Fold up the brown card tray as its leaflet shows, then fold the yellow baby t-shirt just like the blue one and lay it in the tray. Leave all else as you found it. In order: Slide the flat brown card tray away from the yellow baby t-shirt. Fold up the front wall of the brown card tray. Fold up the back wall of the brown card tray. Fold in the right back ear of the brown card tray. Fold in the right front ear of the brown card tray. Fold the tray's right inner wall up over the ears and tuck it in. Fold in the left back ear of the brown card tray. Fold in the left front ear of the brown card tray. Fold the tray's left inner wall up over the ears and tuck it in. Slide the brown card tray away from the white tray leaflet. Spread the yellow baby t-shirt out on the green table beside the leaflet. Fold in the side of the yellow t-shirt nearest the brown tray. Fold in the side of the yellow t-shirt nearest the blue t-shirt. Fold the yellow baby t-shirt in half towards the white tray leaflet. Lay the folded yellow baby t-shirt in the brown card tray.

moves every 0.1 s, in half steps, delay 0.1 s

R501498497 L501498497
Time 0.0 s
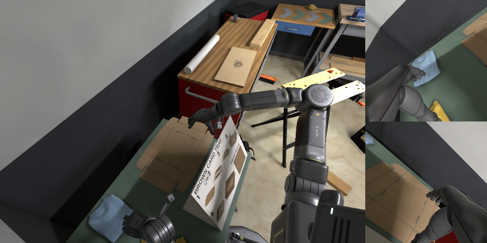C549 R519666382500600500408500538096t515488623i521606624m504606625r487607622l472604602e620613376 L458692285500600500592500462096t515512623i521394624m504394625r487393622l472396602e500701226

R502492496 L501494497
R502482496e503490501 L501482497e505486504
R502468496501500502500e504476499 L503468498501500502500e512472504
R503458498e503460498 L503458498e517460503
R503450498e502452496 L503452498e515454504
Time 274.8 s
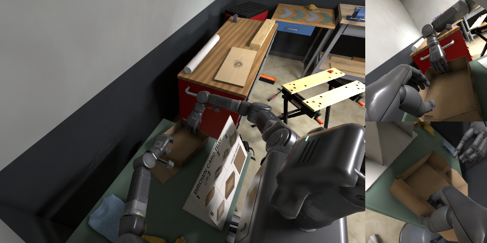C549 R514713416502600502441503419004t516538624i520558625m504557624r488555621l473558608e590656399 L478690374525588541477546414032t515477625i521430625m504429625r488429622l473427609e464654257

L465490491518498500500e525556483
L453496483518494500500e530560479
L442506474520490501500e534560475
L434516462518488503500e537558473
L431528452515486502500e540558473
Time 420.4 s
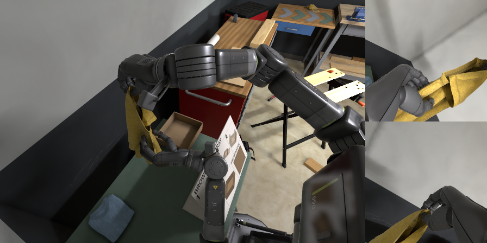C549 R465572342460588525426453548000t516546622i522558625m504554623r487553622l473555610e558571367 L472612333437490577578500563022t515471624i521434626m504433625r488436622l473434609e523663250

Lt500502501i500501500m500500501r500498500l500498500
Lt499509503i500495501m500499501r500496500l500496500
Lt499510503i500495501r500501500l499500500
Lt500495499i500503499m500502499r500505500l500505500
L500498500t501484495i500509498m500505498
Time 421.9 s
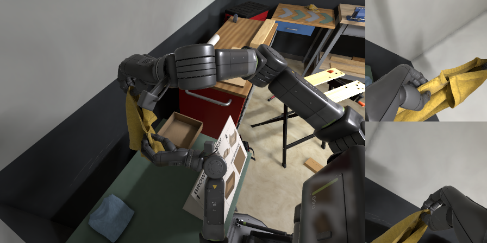C549 R465572342460588525426453548000t516546622i522558625m504554623r487553622l473555610e558571367 L471612334437490577578500563000t515454620i521442625m504442624r488443622l473442609e523663250

Lt503483492i499513495m500505498r500502500l500501500
Ll500502500
Lt503483492
Li498514495
Lm501505498
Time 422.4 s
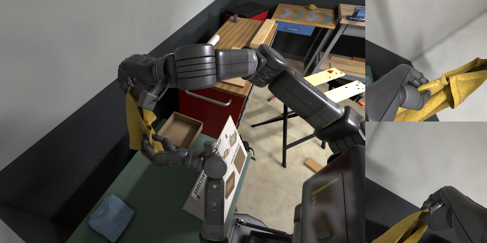C549 R465572342460588525426453548000t516546622i522558625m504554623r487553622l473555610e558571367 L471612334437490577578500563000t516454621i522441625m504443624r488445622l473444609e523663250

Lr500501500
hold
Lt503482491
Li499515494
hold
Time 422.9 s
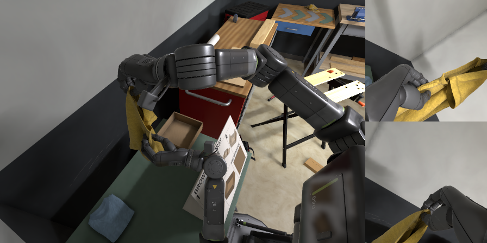C549 R465572342460588525426453548000t516546622i522558625m504554623r487553622l473555610e558571367 L471612334437490577578500563000t515454621i521441625m504443624r488446622l473444609e523663250

hold
R504500505498498501500 L496498491495504493500
R505504513494498500500 L490498485490508485500
R507506517494496500500 L487496484488510481500
R506506515494496500500 L485496484486512482500e479488489
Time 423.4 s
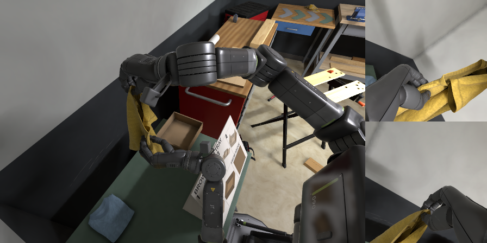C549 R465573344460589522425454548000t516546622i522558625m504554623r487553622l473555610e560572369 L470612332441500581580496559000t515454621i520441625m504443624r488446622l473444609e522662249

R506508515494496500500 L485496484486512482500e466478483
R505510513494496500500 L487496484488512481500e455468479
R506508515494496500500 L485496484488512481500e450462476
R506508515492496501500 L485494484486510482500e453460478
R506510515492496501500 L485494484486510482500e453456479
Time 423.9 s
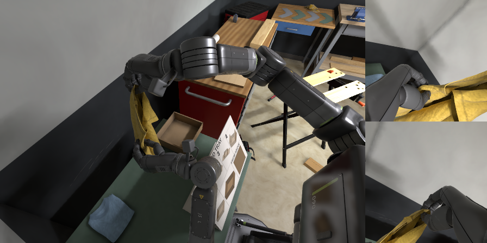C549 R466576349459590515423457548000t516545622i522558625m504554623r487553622l473555609e562576375 L466612328451519585585489551000t515454621i520441625m504443624r488446622l473444609e511654243

R505512513494496500500 L486492486486512482500e455454477
R506512515494496500500 L484492487488512479500e457454478
R507512512494496500500 L484490487488512479500e462452480
R507514512494496500500 L484492487486512482500e471460486
R507514512494496500500 L487492488486512482500e481468495
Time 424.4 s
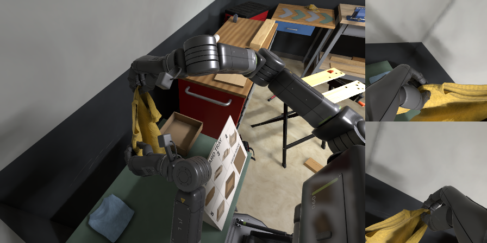C549 R467580352458591508422460547000t516545622i522558625m504554623r487553622l473555610e566580379 L462612325466537586587479544000t515454621i520441625m504443624r488446622l473444609e500642238

R505514513494496500500 L487490490488510481500e486474501
R505514513494496500500 L486488491488510481500
R506516510494496500500 L486490491486512482500
R506516510493496503500 L486488491486512482500
R505518509492496501500 L484488491488510481500
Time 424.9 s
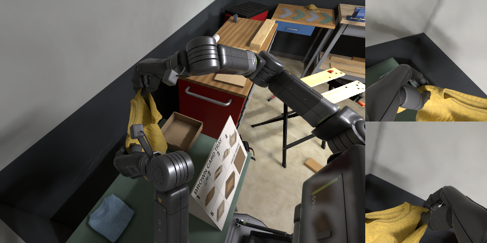C549 R468585356457590500420462547000t516545622i522558625m504554623r487553622l473555610e569585384 L458610323482552584587468538000t515454621i520441625m504443624r488446622l473444609e497635239

R505516509494496500500 L486488492489510483500
L494492496494506490500
R502500499 L499494498497502497500
hold
L503498497500500500500
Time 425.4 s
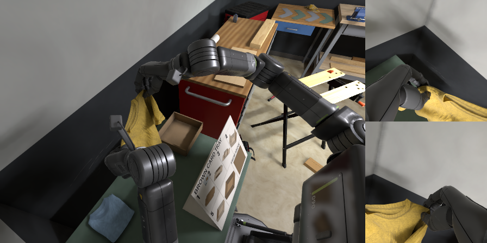C549 R468588357457590497419463546000t516545622i522558625m504554623r487553622l473555610e570587385 L456609322491558581586463536000t515454621i520441625m504443624r488446622l473444609e495630240

hold
L501498497
hold
hold
hold
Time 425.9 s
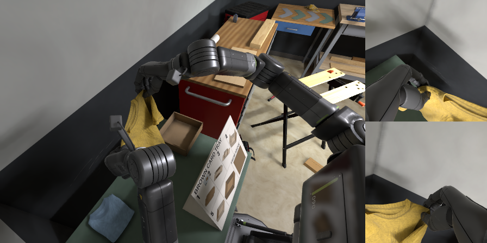C549 R468588357457590497419463546000t516545622i522558625m504554623r487553622l473555610e570587385 L456609322491557581586463536000t515454621i520441625m504443624r488446622l473444609e495630240

hold
hold
hold
hold
hold
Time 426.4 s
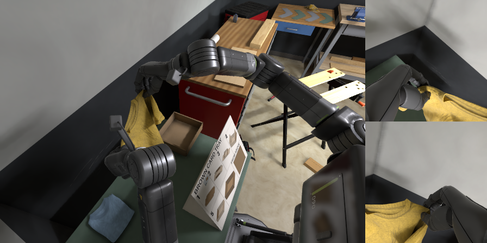C549 R468588357457590497419463546000t516545622i522558625m504554623r487553622l473555610e570587385 L456609322491557581586463536000t515454621i520441625m504443624r488446622l473444609e495630240

hold
hold
hold
hold
hold
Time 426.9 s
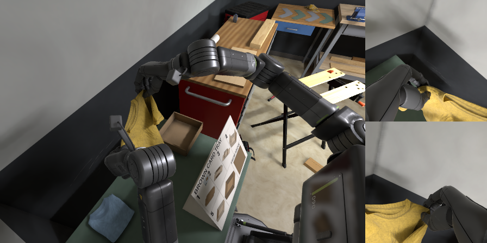C549 R468588357457590497419463546000t516545622i522558625m504554623r487553622l473555610e570587385 L456609322491557581586463536000t515454621i520441625m504443624r488446622l473444609e495630240

hold
hold
hold
hold
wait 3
R500504506498500501500 L496496501495510508500
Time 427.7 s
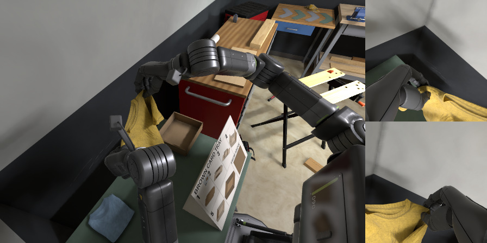C549 R468588357457590497419463546000t516545622i522558625m504554623r487553622l473555610e570587385 L456609322491557581586463536000t515454621i520441625m504443624r488446622l473444609e495630240

R499510513496498501500 L490494506489518517500
R498514516496498500500 L486494508486522520500
R498514516496498500500 L488494507486522520500
R499512513496498501500 L488494507486522518500
R499512513496498501500 L490492508486524518500
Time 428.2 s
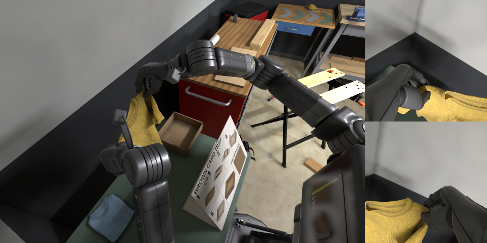C549 R467591360457590494419465546000t516545622i522558625m504554623r487553622l473555610e572590387 L453609324495565576595479523000t515454621i520441625m504443624r488446622l473444609e493627238

R499512513496498501500 L490490508486524520500
R498514516496498500500 L488492509486522520500
R497514514496496500500 L488494509488522520500
R496514512 L488492509488522520500
R498512511496498501500 L490492508486522520500
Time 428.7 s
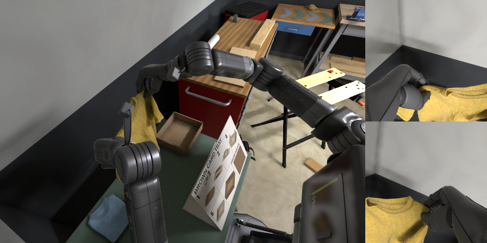C549 R466595365457590489418466546000t516545622i522558625m504554623r487553622l473555609e573594389 L450607327498573568600499504000t515453621i520441625m504443624r488446622l473444609e492623236

R498512511496498501500e507506506 L491492510486522520500e493480494
R499514513496498501500 L491492510486522520500
R496514512496498501500 L491492510486522520500
R496514512496498500500 L491492510488522520500
R496514512496498500500 L491492510488522518500
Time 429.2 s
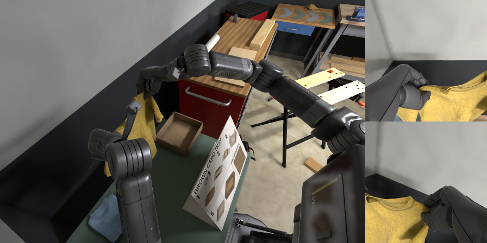C549 R465600368457589485417467545000t516545622i522558625m504554623r487553622l473555610e575596390 L447606330497581558597516482000t515453621i520441625m504443624r488446622l473444609e490619236

R497514510496498501500 L489492511486522520500
R497514510496498501500 L492490512486522520500
R498514511496498501500 L492492512486522520500
R497514510496498501500 L493492509488522518500
R498508505497498499500 L495494504494514511500
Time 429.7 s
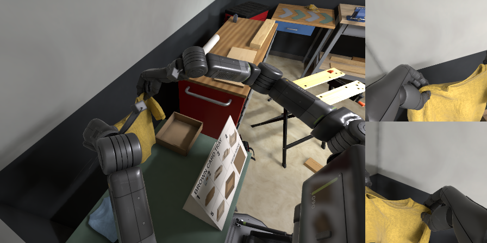C549 R463604371457588481416468545000t516545622i522558625m504554623r487553622l473555610e576600391 L443605333493587548587529460000t515453621i520441625m504443624r488446622l473444609e490614237

hold
L501498497
hold
hold
hold
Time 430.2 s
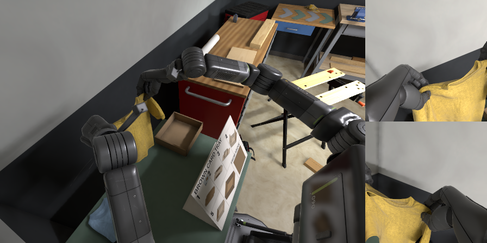C549 R463605372457588480416469544000t516545622i522558625m504554623r487553622l473555610e576600390 L443605333492588547584531456000t515453621i520441625m504443624r488446622l473444609e490614237

hold
hold
Le503508514
Le512528530
L504498499e518538540
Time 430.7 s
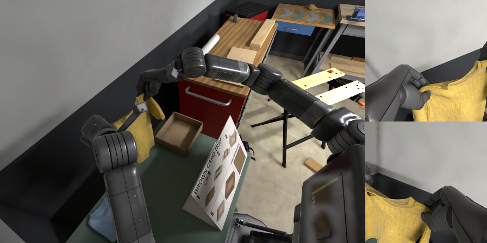C549 R463605372457588480416469544000t516545622i522558625m504554623r487553622l473555610e576600390 L443605333492588547584531456000t515453621i520441625m504443624r488446622l473444609e491616240

Le522538545
Le523532547
Le525528548
Le528526549
Le521516537
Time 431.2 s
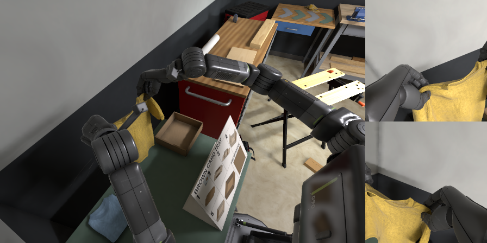C549 R463605372457588480416469544000t516545622i522558625m504554623r487553622l473555610e576600390 L443605333493588547584531456000t515453621i520441625m504443624r488446622l473444609e497625252

hold
L500496496
hold
hold
hold
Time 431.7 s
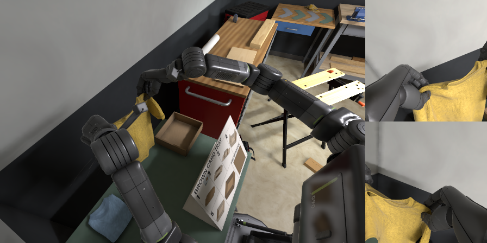C549 R463605372457588480416469544000t516545622i522558625m504554623r487553622l473555610e576600390 L443605333492588547584531456000t515453621i520441625m504443624r488446622l473444609e498626254

hold
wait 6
B502501500
B509503500
B519507500
B530510500
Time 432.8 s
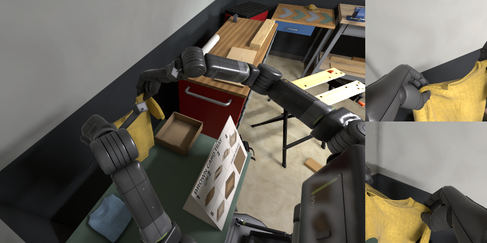C549 R462604372457588480416469544000t516545622i522558625m504554623r487553622l473555610e571600391 L442604334492588547584531456000t515453621i520441625m504443624r488446622l473444609e494626254

B539513500
B546516499
B549517499
B547517499
B544516500
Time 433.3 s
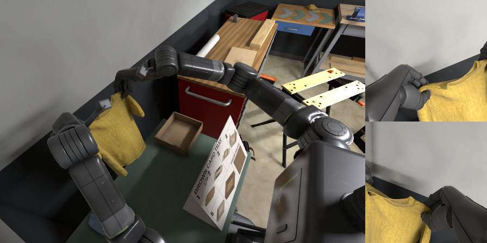C549 R435605376458588480416470545000t516545622i522558625m504554623r487553622l473555610e546600394 L415606337493588547584531456000t515453621i520441625m504443624r488446622l473444609e469626258

B538513500
B529510500
B520507500
hold
hold
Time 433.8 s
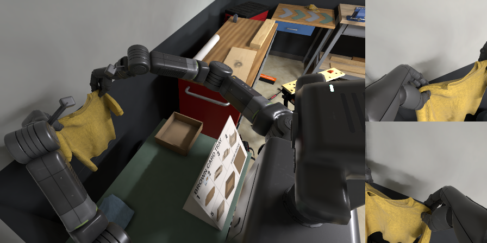C549 R418605378457588480416470545000t516545622i522558625m504554623r487553622l473555610e532600396 L398605339493588547584531456000t515453621i520441625m504443624r488446622l473444609e454626259

hold
hold
hold
hold
hold
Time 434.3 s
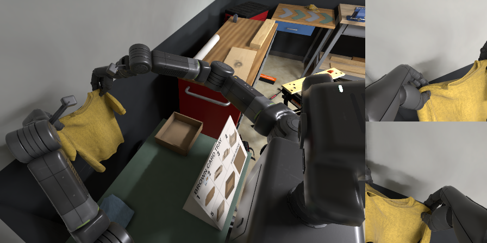C549 R420605378457588480416469545000t516545622i522558625m504554623r487553622l473555610e532600396 L399605339492588547584531456000t515453621i520441625m504443624r488446622l473444609e454626259

hold
hold
hold
hold
hold
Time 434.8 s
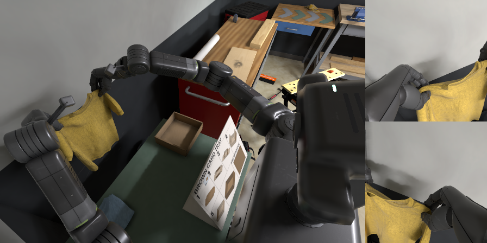C549 R419605378457588480416469545000t516545622i522558625m504554623r487553622l473555610e532600396 L399605339492588547584531456000t515453621i520441625m504443624r488446622l473444609e454626259

E498504
E490524
E478553
E468579
E465588
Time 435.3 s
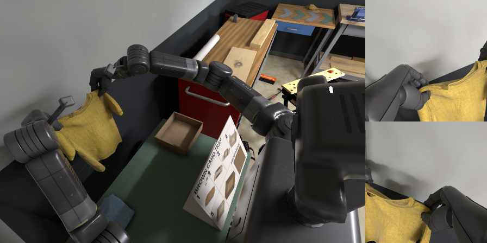C549 R419605378457588480416469545000t516545622i522558625m504554623r487553622l473555610e532600396 L399605339492588547584531456000t515453621i520441625m504443624r488446622l473444609e454626259

E471574
R501498497
hold
hold
hold
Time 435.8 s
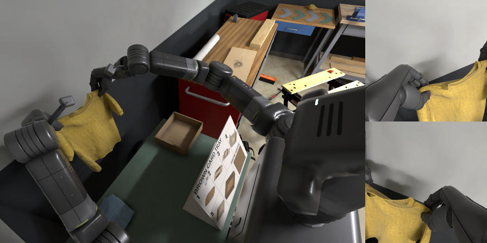C549 R419605378457588480416469545000t516545622i522558625m504554623r487553622l473555610e532600396 L399605339492588547584531456000t515453621i520441625m504443624r488446622l473444609e454626259

hold
hold
hold
hold
hold
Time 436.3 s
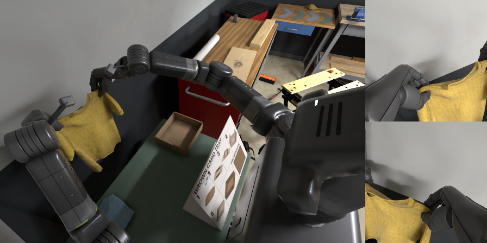C549 R419605378457588480416469545000t516545622i522558625m504554623r487553622l473555610e532600396 L399605339492588547584531456000t515453621i520441625m504443624r488446622l473444609e454626259

hold
hold
hold
hold
hold
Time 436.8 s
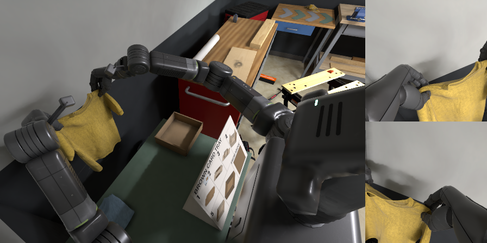C549 R419605378457588480416469545000t516545622i522558625m504554623r487553622l473555610e532600396 L399605339492588547584531456000t515453621i520441625m504443624r488446622l473444609e454626259

hold
hold
hold
hold
hold
